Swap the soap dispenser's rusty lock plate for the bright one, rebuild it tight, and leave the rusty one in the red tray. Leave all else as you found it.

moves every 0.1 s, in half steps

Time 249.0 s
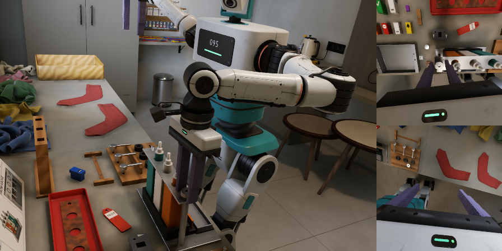C524 R449546568500600500447500585128e458509636 L508609399500600500440500580037e581545417

L500500500500394500500
L500500500500390500500
L500500500502390500500e502494502
L500500500502390500500
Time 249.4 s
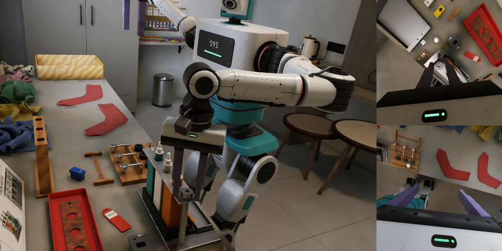C524 R449546568500600500447500585128e458509636 L508609399500600500400500508037e581544417

L500498500500390500500
L500500500500390500500
L500502500500390500500
L500500500500390502500
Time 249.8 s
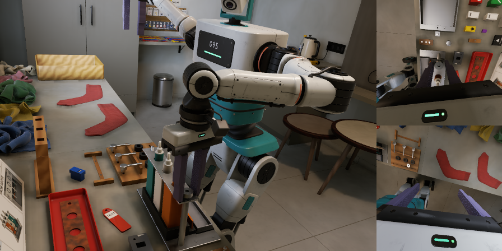C524 R449545568500600500447500585128e459509635 L508609399500600500428500431037e580545417

L500500500500390502500e506492501
L500500500500390500500
L500500500502390500500
L500502500502390500500
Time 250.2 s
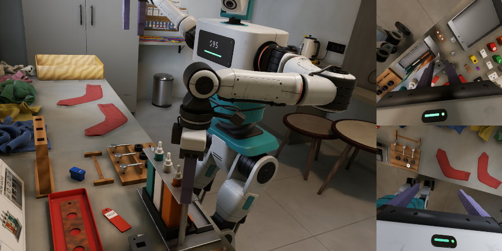C524 R449546568500600500447500585128e458509636 L508609399500600500504500400037e581544417

L500500500500390500500
L500500500500390500500
L500500500500390500500
L500500500500390500500
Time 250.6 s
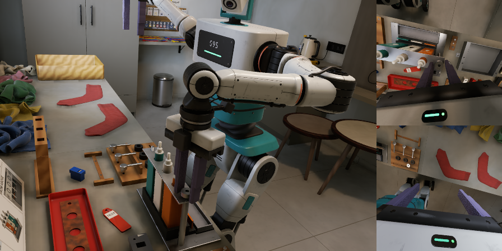C524 R449546568500600500447500585128e458509636 L508609399500600500577500437037e581544417

L500500500500390500500e500496500
L500500500500390500500
L500500500500390500500
L500500500500390500500
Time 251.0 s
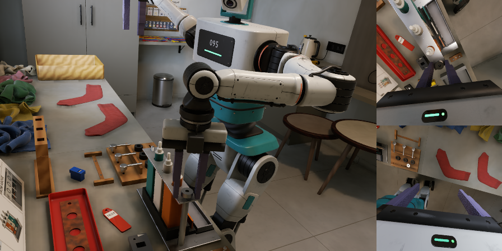C524 R449546568500600500447500585128e458509636 L508609399500600500599500516037e581544417

L500500500500390500500e500496500
L500500500500390500500
L500500500500390500500
L500500500500398500500
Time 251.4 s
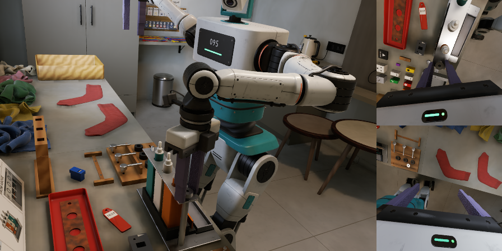C524 R449546568500600500447500585128e458508636 L508609399500600500554500584037e581544417

L500500500500438500500
L500500500500478500500
hold
hold
L500500500500502500463
